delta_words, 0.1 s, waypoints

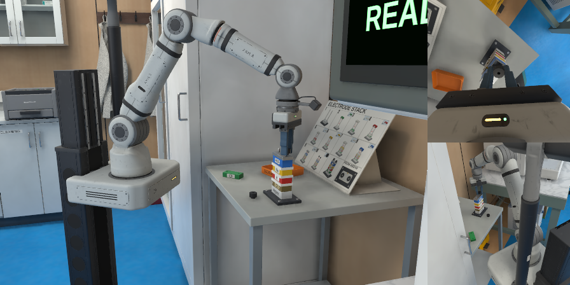R 219 266 1096, -1 100 0, -56 -1 -83, 23. Base. Camera 430, 0 21 98, 100 2 0

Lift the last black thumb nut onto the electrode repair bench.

R up 3 ccw 2 close 9 B500500500
